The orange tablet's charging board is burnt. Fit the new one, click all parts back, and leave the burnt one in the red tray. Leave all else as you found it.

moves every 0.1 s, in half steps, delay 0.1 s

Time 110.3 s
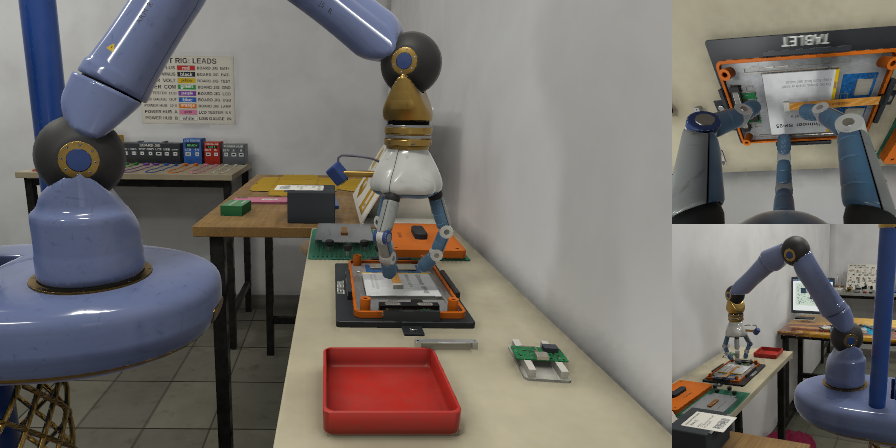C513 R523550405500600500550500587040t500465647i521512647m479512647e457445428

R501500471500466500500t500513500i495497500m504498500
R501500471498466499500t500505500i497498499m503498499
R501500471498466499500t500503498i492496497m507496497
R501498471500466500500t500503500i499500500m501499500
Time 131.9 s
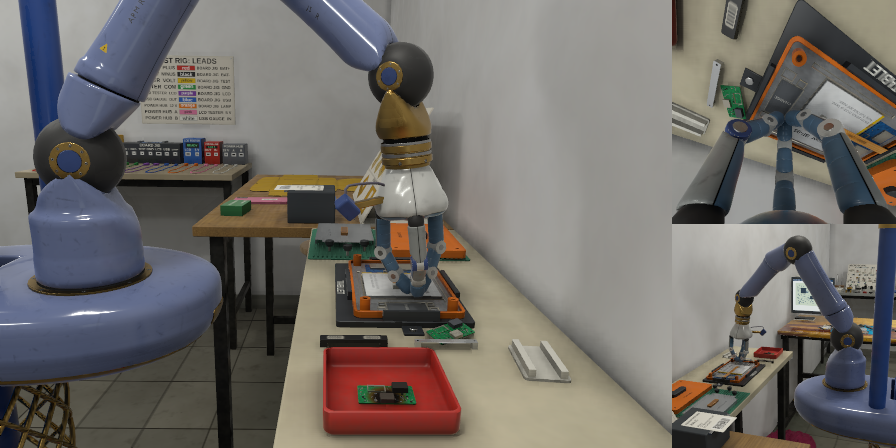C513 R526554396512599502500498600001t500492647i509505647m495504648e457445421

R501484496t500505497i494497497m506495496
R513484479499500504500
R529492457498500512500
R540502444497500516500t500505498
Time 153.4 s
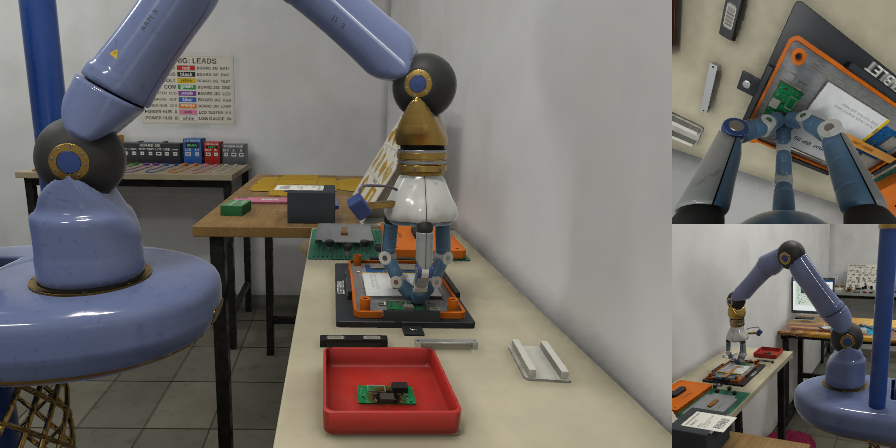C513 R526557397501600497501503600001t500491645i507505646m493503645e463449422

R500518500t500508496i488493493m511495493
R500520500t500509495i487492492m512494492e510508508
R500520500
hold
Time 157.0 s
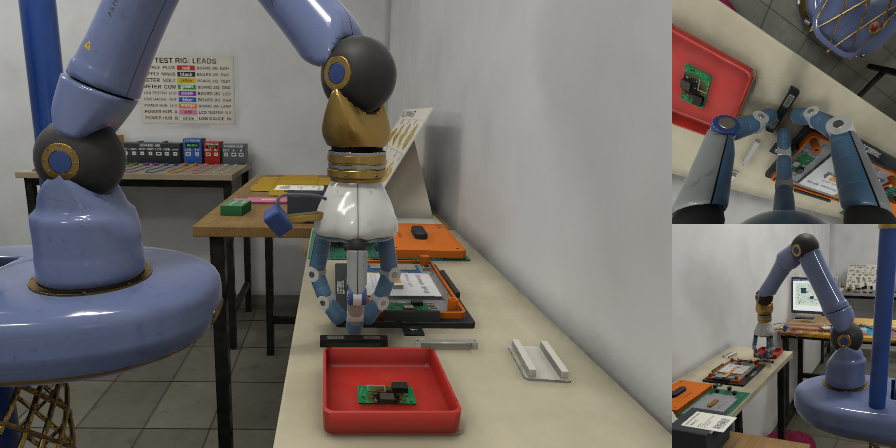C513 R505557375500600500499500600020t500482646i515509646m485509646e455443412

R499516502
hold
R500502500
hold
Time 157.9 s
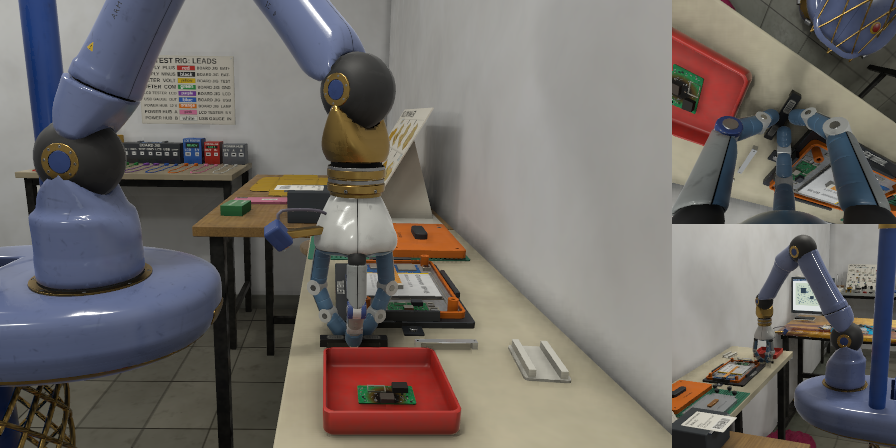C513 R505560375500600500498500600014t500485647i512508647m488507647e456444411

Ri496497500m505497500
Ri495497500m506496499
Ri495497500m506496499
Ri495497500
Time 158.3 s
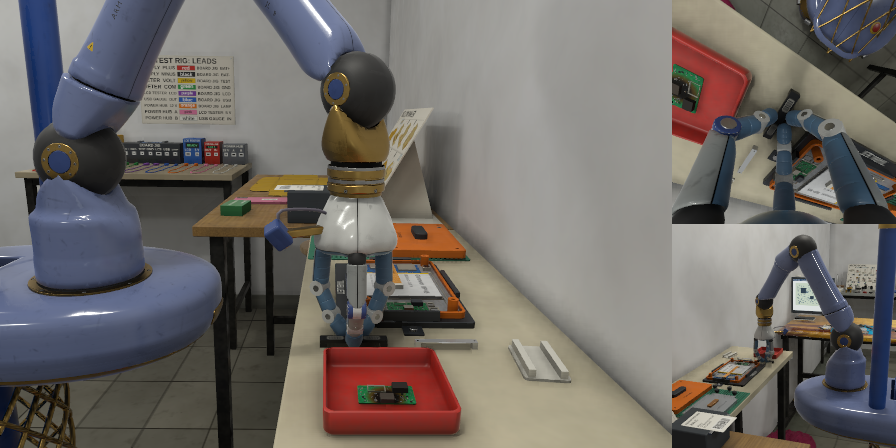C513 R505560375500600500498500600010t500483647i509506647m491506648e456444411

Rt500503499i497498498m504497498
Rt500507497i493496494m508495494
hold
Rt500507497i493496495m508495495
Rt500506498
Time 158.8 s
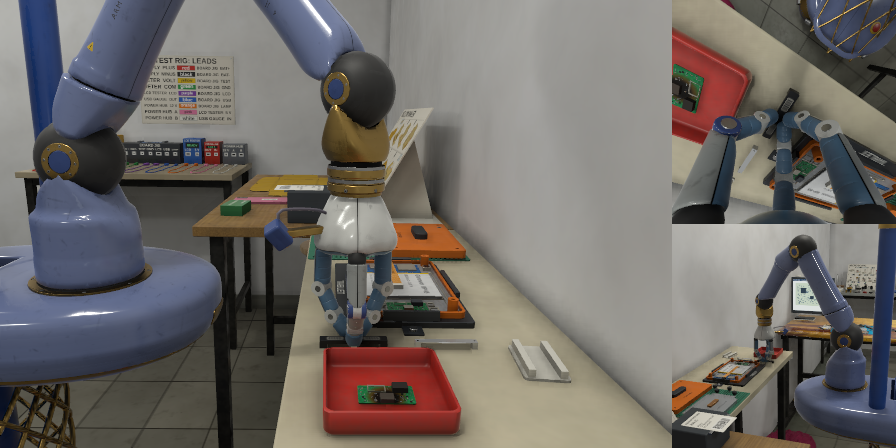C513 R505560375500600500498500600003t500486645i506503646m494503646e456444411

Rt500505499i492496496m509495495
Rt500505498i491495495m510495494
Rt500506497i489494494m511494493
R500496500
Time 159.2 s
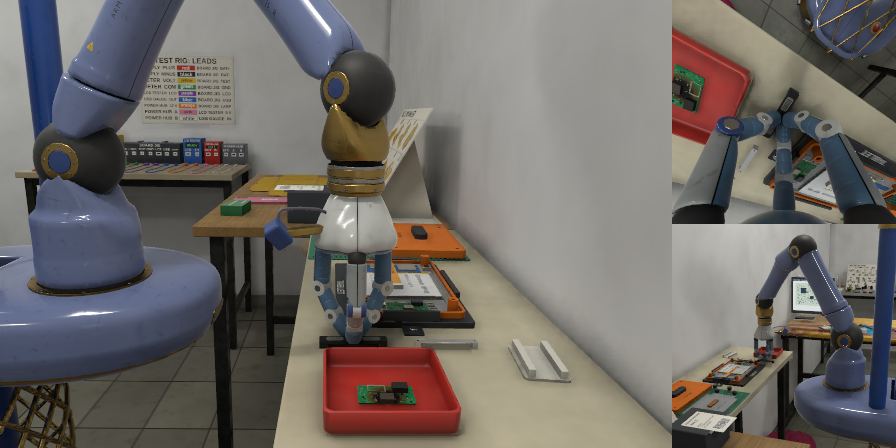C513 R505559375500600500498500600002t500487645i506503646m494503646e456444411

R500484500
R508464507e485490514
R520446521
R537450540
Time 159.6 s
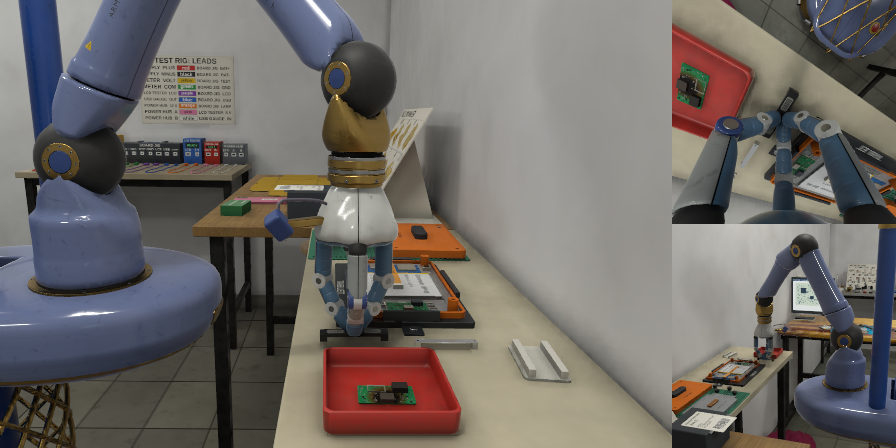C513 R506556376500600500498500600002t500487645i506503646m494503646e454443412

R557472557
R567494566501502503500m511494493
R566508568
R547516549
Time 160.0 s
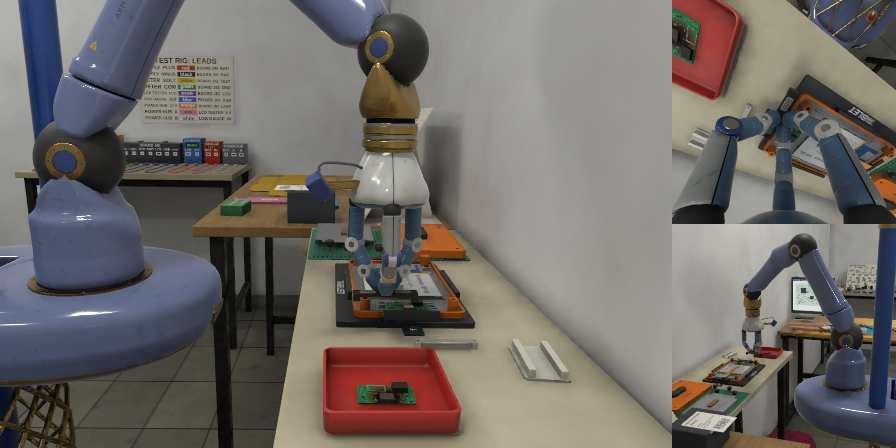C513 R518550388499600500499500600002t500487645i506503646m494503646e458445418

R524524525
R506522506
hold
hold
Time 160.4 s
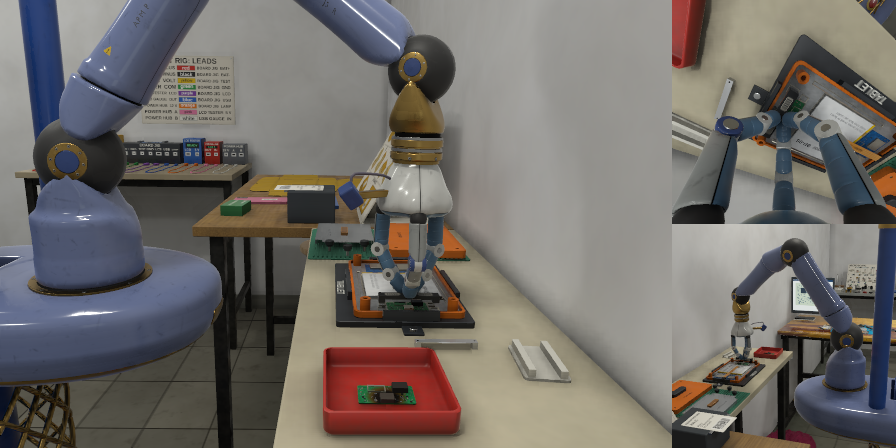C513 R523554393499600500499499600002t500487645i506503646m494503646e461447419

hold
hold
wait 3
R501502504497500501500
R502506507
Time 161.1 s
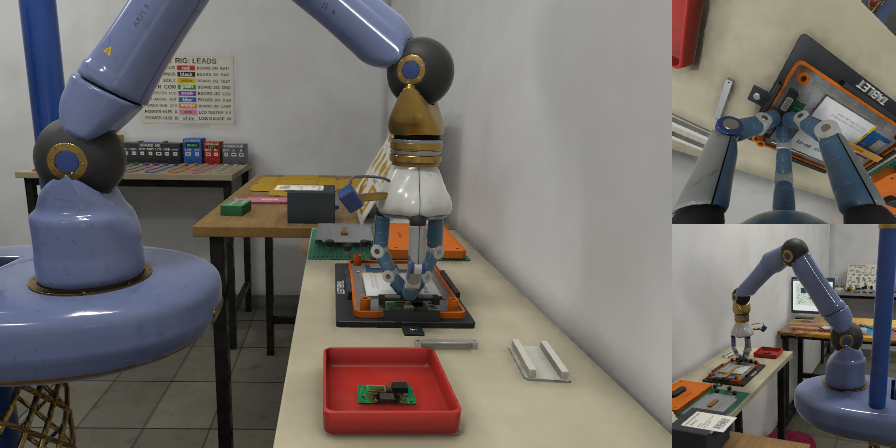C513 R523554393499600500499500600002t500487645i506503646m494503646e461447420

R503510505497500501500
R499512502
R500512500
R500512500
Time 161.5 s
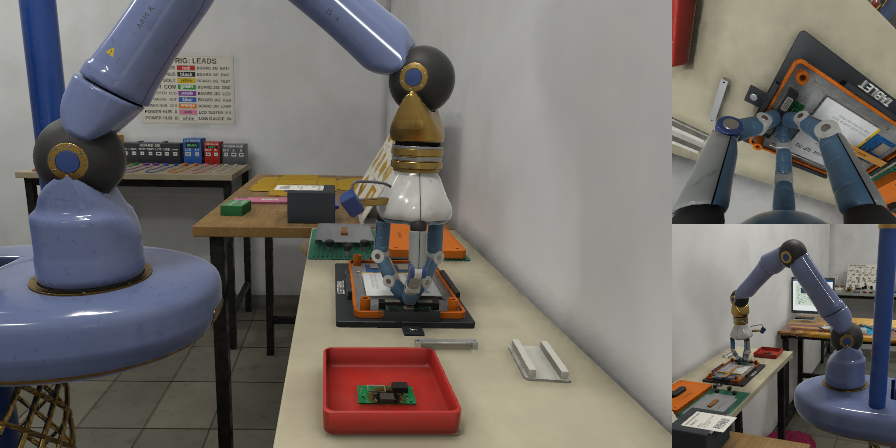C513 R523556393498600499499501600002t500487645i506503646m494503646e462448420

R500512500
R500514500
R500518500
R499518502
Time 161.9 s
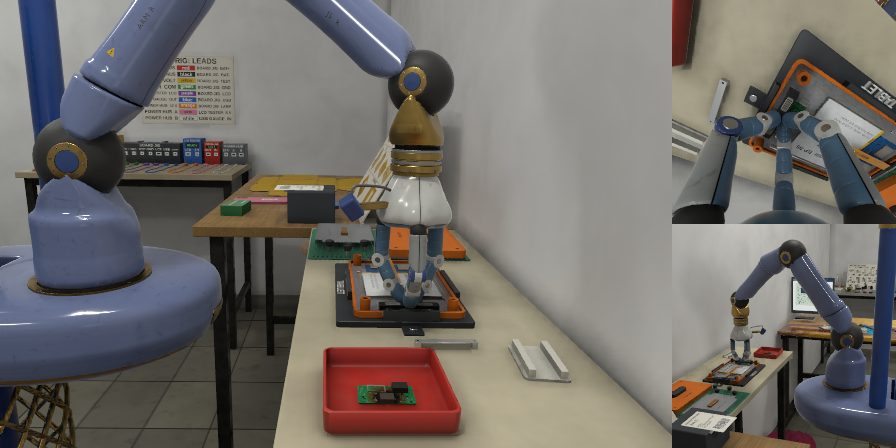C513 R523557393499600499499501600001t500487645i506503646m495503646e463448420

R499518502
hold
hold
R500512500
R500504500
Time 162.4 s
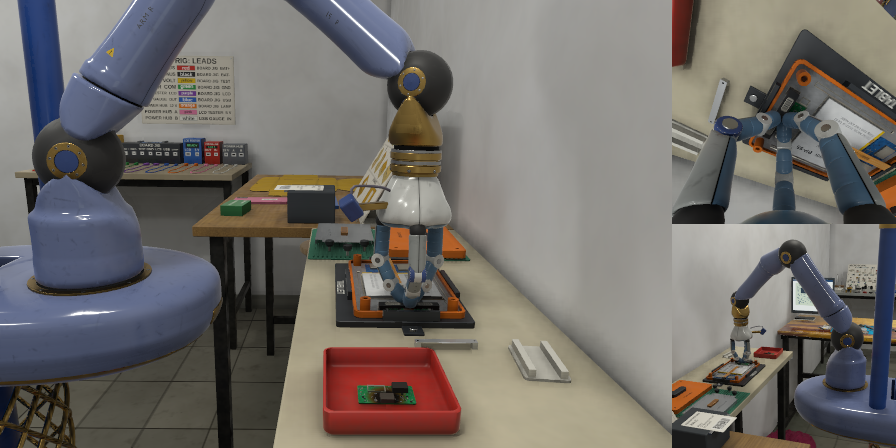C513 R523557393499600498499502600002t500487645i506503646m495503646e463448420

R499500502
R499498502t500506498
Rt500504499i494497496m506496496
Rt500499500i503502499m497502499
Rt500496501i508506500m491506500
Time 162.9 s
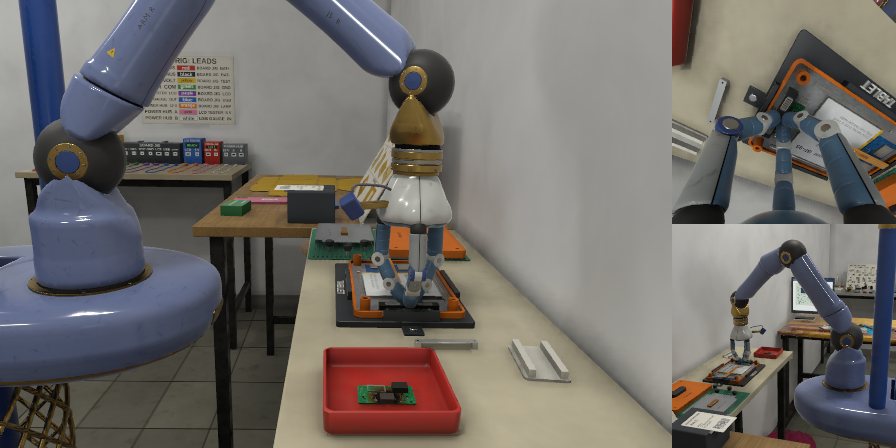C513 R523556393498600499499501600002t500487645i506503646m494503646e462448420

Ri509506501m491506501
Rt500495502
hold
Rt500496502
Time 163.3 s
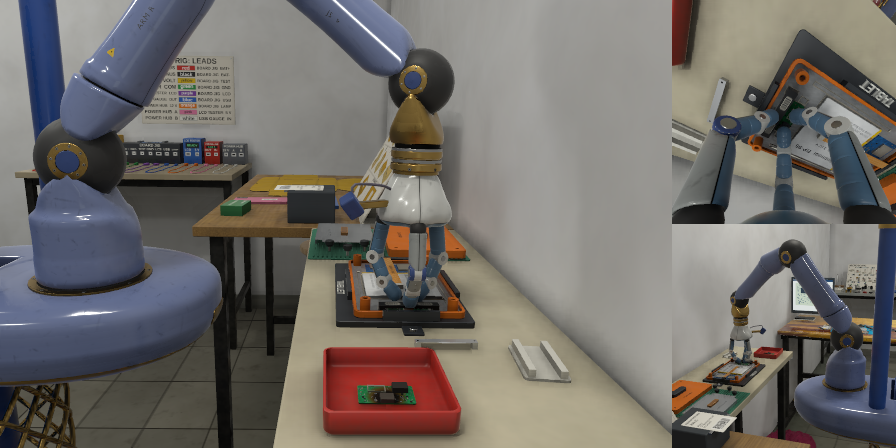C513 R523556394498600499499501600018t500483646i515509647m486508646e462448420

Rm498501500
hold
Rm497501501
R500498500t500499500
R500488500
R501476498501500498500t500500499
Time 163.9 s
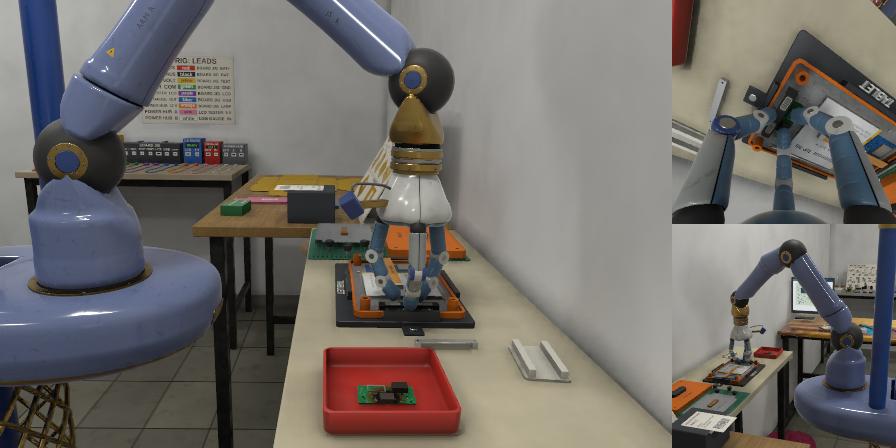C513 R523556394498600499499501600021t500481647i515509647m484509647e462448420

R501468498501500496500t500501499m501500500
R498470499t500502500
R498480499
R500494500t500501500
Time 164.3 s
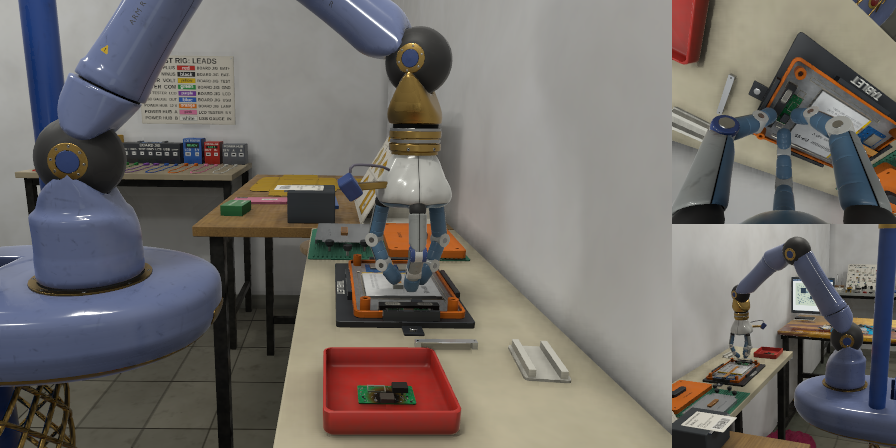C513 R523550393500600500499500600020t500482647i515509647m485509647e458445419

hold
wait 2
Rt500491503i508504503m492504503
Rt500471506i526515506m474515506
Rt500448503i544525503m456525503
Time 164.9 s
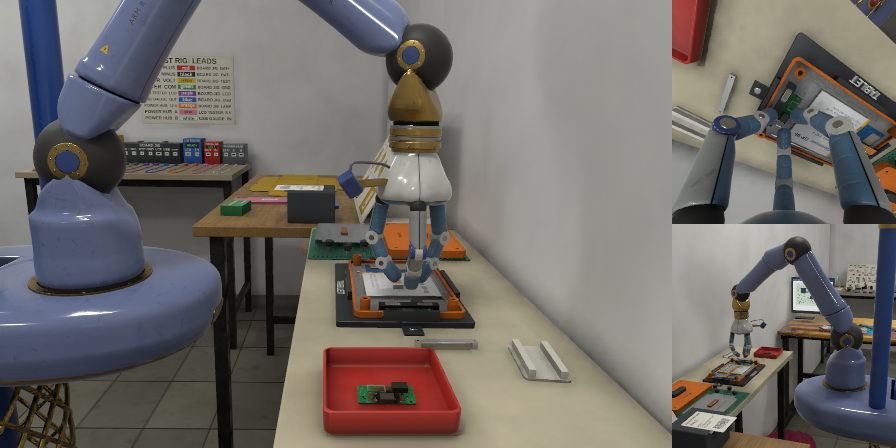C513 R523550393500600499499501600027t500478648i519511648m481511648e458446419

Rt500448498i547527497m453527497
Rt500465495i534520494m466520494
Rt500480495
Rt500491497
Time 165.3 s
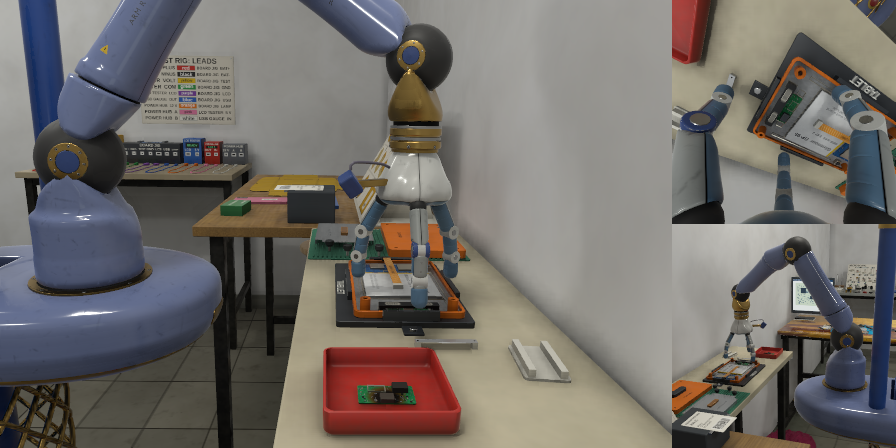C513 R523550393500600499499501600138t500423648i567538648m433538648e458446419

hold
R499498502501502498500t500506500i498499500m501499500
R499498508501512498500t500514500i493496500m506496500
R499500515500522500500i490494500m509494500e501502517
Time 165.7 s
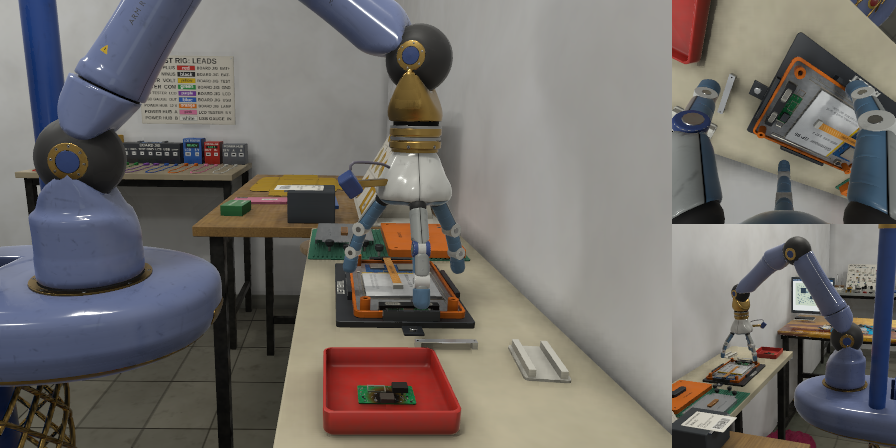C513 R523550394500600500500500600142t500420647i569540647m431540647e458445420

R499500521502530501500t500510499i491495499m509495499
R500500525502536501500t500506499i491495499m508495499
R500500525500538500500t500505500i491494500m509495500
R500500525500538500500t500505500i490494500m510495500
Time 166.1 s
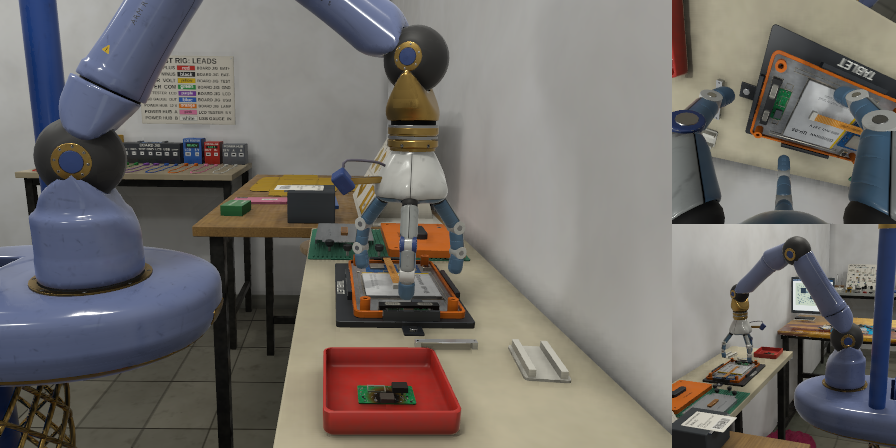C513 R523550397500600500519500598119t500433646i558534647m441534647e458445423

R500500525500536500500t500505500i489494500m510494500
R499500527500536500500t500507500i490494500m510495500
R500500525500538500500t500508500i489494500m510494500
R498500525500538500500t500508500i489494497m510494499
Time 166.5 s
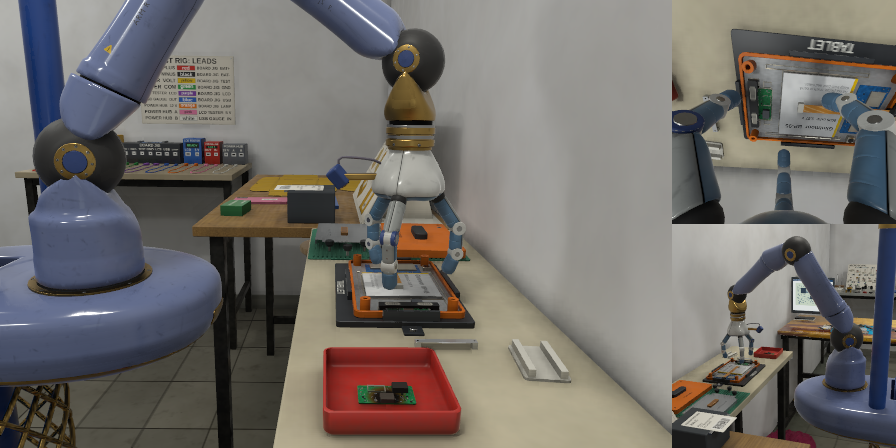C513 R523550403500600500545500589097t500439646i546527646m452527647e457445426

R498500525502536501500t500508500i490494493m510494495
R499500527502536501500t500508500i490494489m510494491
R500500525500538500500t500508500i490494489m511494487
R500500525500538500500t500511495i490494492m510494490
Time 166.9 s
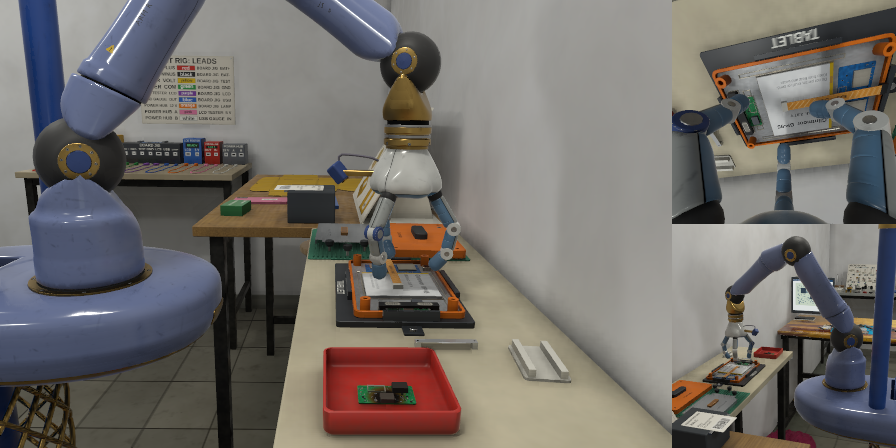C513 R523550408500600500567500574070t500449646i533519640m465520642e456446429

R500498525500538500500t500512491i490494496m510494494e496502524
R499500527500536500500t500512489i491495499m510495498e496504524
R499500527500536500500t500512491i495497500m505497500e495502522
R498500525502536501500t500510494i496498500m505498500e496502518
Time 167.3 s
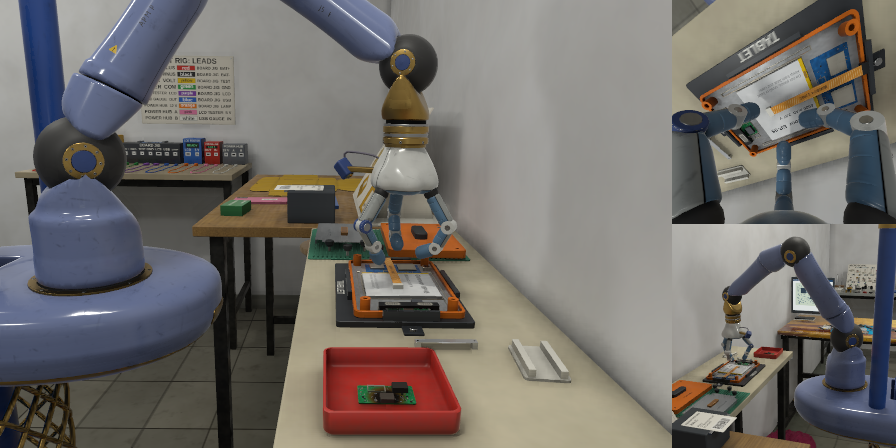C513 R523550414500600500587500550040t500465637i520512633m478513633e456446435

R500498525502538501500t500507497m503498500
R500500525500538500500t500505499
R500502525500536500500t500505500
R498504525500536500500t500505500
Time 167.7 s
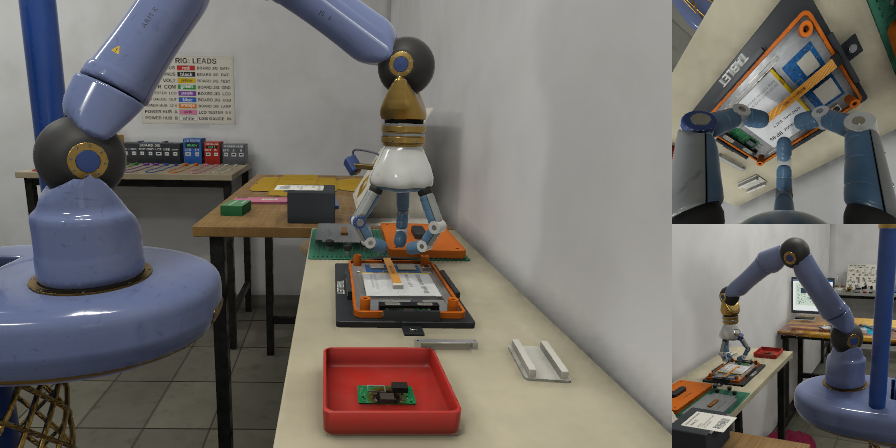C513 R523550419500600500597500525029t500475633i518510633m482511633e455447439

R499508523500532500500t500503499i498499499m502499499
R500514519501526498500t500504498i495497497m505497497
R501520511501516498500t500501500i501500500m499500500
R499524504500508500500i502501501m499501501
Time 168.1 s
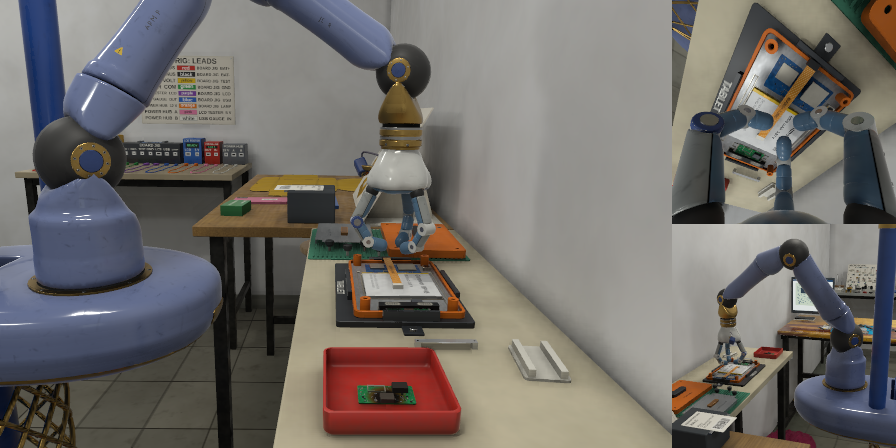C513 R523552424500600500600500503021t500480631i515509631m485509631e455448442

R500522500
R500520500m499501501
R500512500
hold
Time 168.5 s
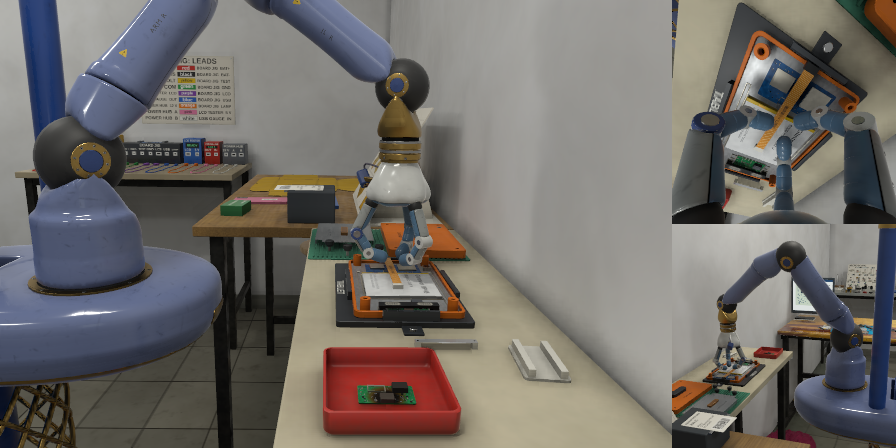C513 R523556424500600500600500501025t500479632i518510633m483510633e457449442

hold
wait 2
R500506500
R500514500
R500516500
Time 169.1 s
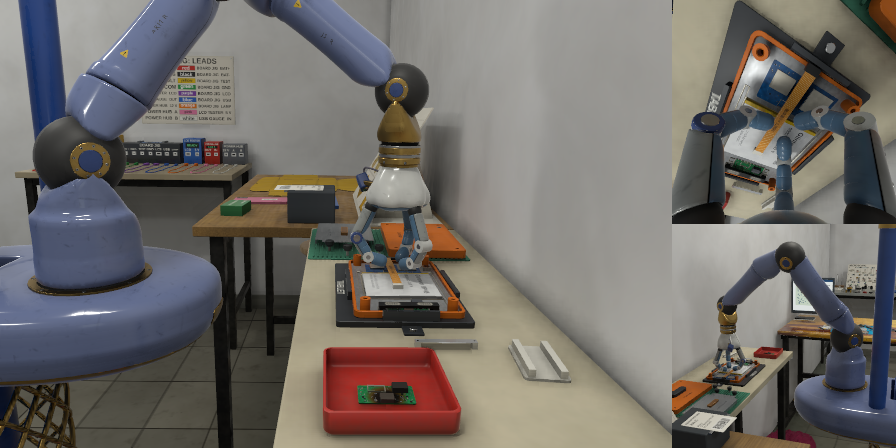C513 R523558424500600500600500502025t500479632i518510633m483510633e458450443

R500512500
R500506500
hold
hold
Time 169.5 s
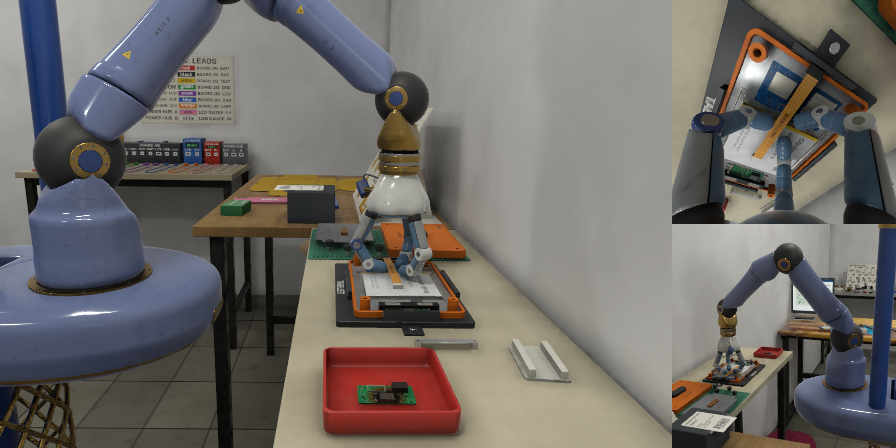C513 R523560424500600500600500502025t500479632i518510633m483510633e459451443

R500500500t500505500i496498500m504497500
hold
Rt500505500i495497500m504497500
Rt500504500i495497500m505497500
Rt500499500i495497500m505497500
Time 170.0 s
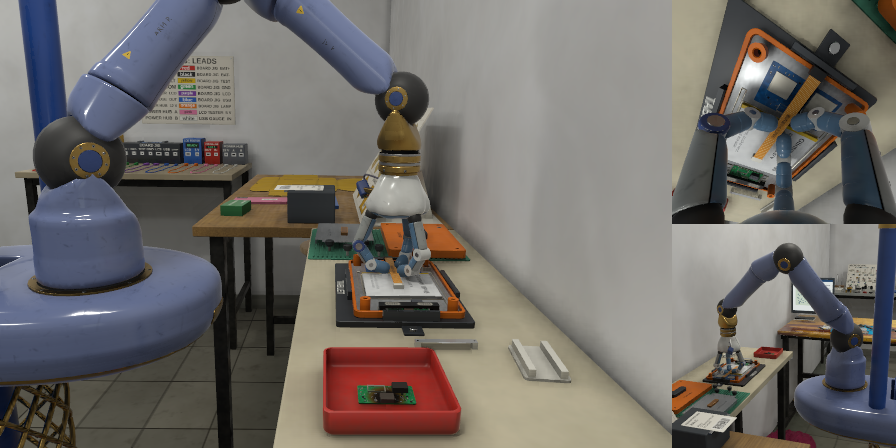C513 R523560424500600500600500502016t500484633i514508633m486508633e459451443

Ri495497500
Ri495496499m505496499
Ri495496499m505496499
Ri495496499m505497499
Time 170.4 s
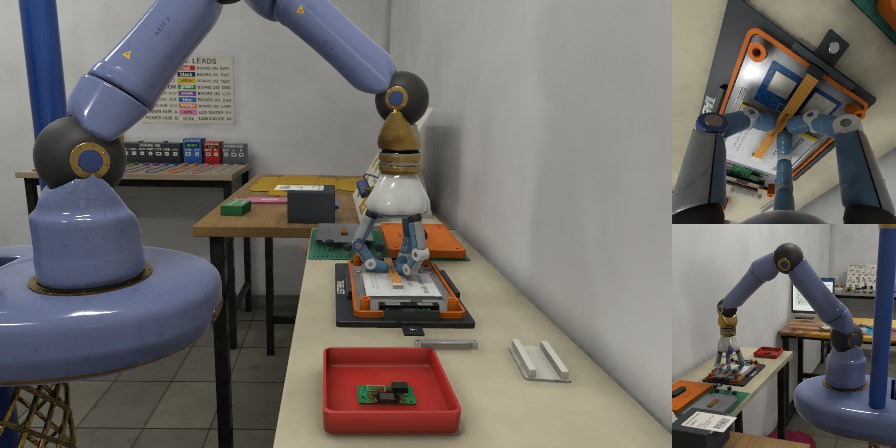C513 R523560424500600500600500502011t500482633i509506633m491506633e459451443

Ri495497500m505497500
Rt500502499i499498498m502498498
Rt500505498i496497496m504497496
hold
Rt500505498i495497496m505497496
Rt500505498
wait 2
R499492496
R500484487
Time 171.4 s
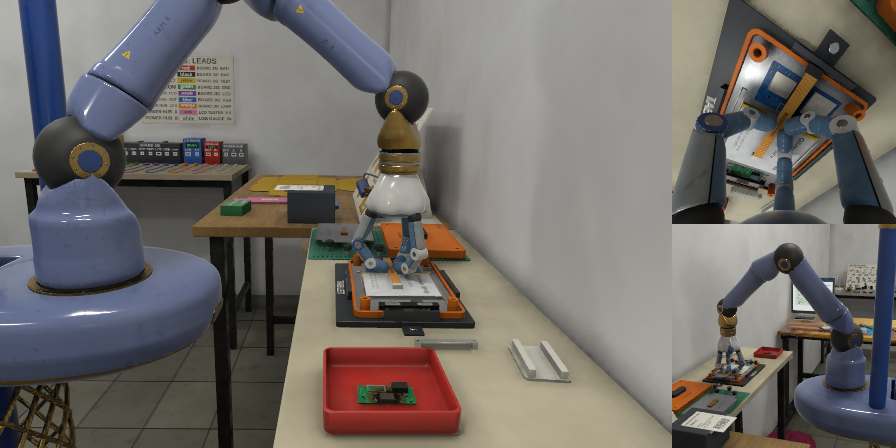C513 R523560424500600500600500502007t500483633i507505633m493505633e458450443

R500486462e501498490
R498494441500502500500
R497502444
R498504461499502502500m505497497
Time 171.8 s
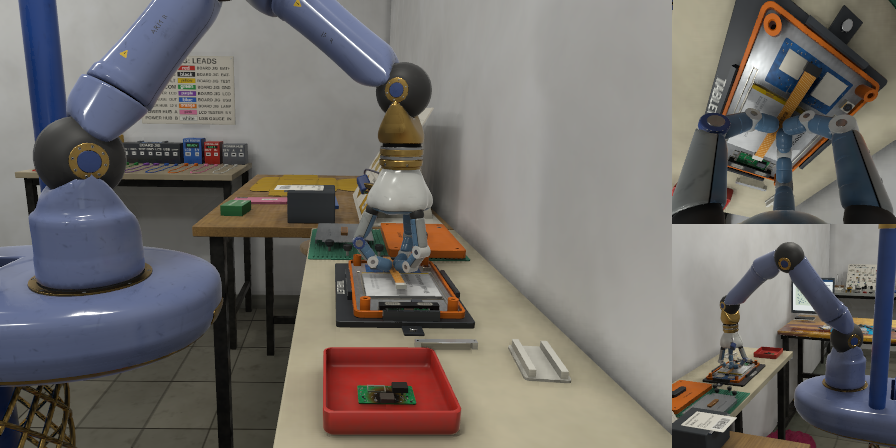C513 R523558415500600500600500501005t500485632i507503632m494504632e459450439

R499504483
hold
R500500500t500503499i494498497
hold
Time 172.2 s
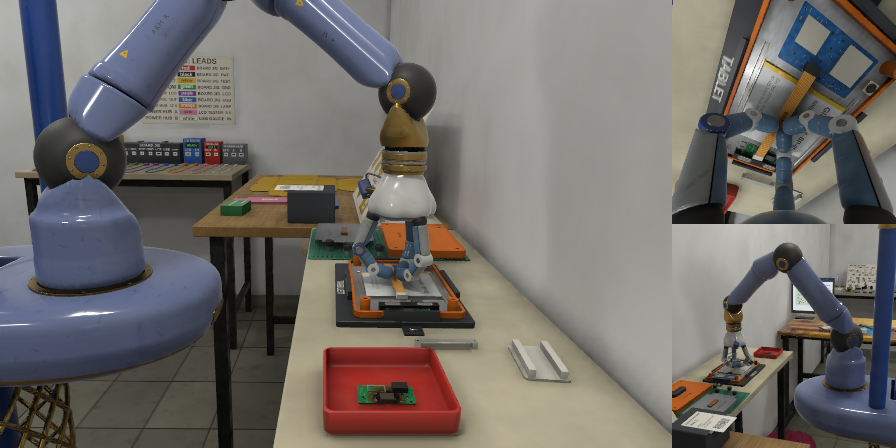C513 R522558412499600500600501500005t500485632i507503632m494504632e461450439

hold
Ri494497496
Rt500504498
Rm506497496
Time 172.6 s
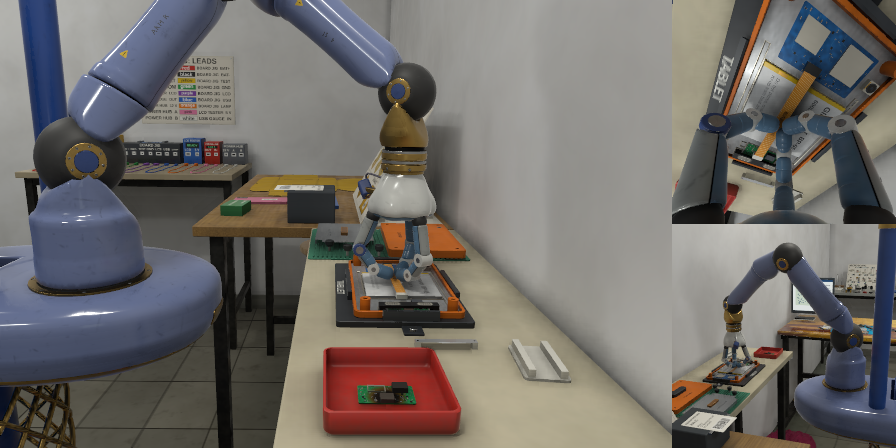C513 R522558412499600500600501500004t500485632i507503633m493503633e461450439

hold
hold
R501500496501504498500
R502504494501506496500
R501508496
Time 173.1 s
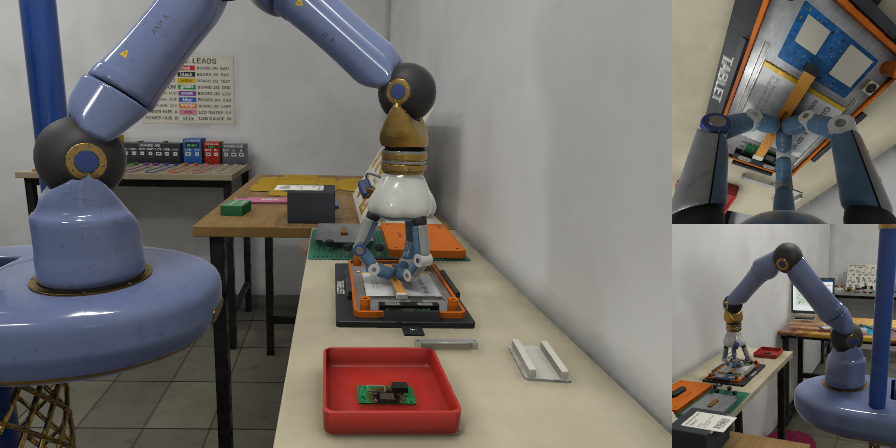C513 R523558412500600500600500498003t500486632i507503633m494503633e461450438

R500510500500502500500
R500512500
R501512498
R501514498
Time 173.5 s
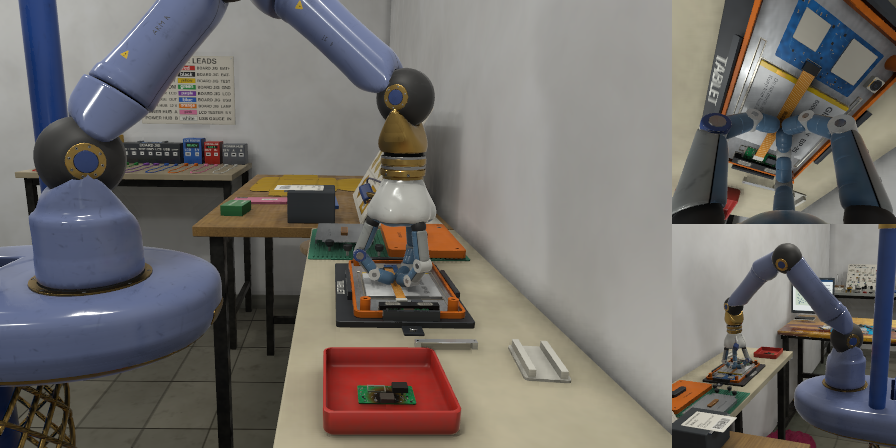C513 R523560412501600500600499497003t500486632i507503632m494504632e461451438

R500518500
R500520500
R500522500
hold
R501522498
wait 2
R500524500
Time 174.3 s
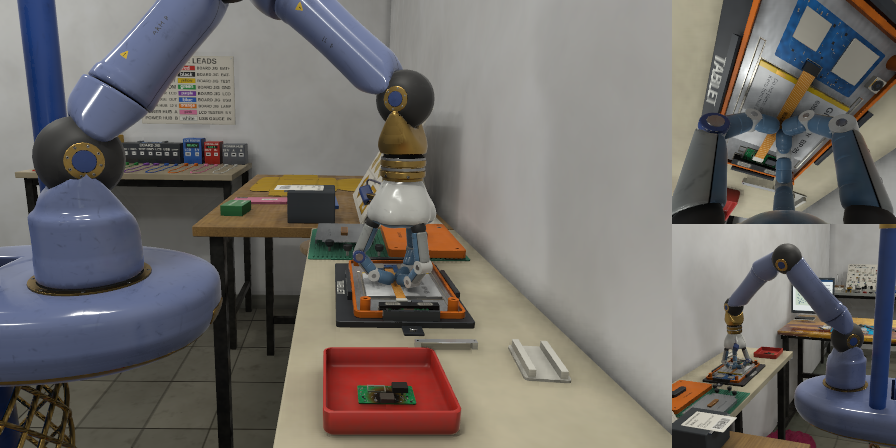C513 R523561412501600500600499497004t500485630i507503631m493504631e462451438

hold
R500526500
R500528500
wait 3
R501520498
R501512498
R501504498
R498496499
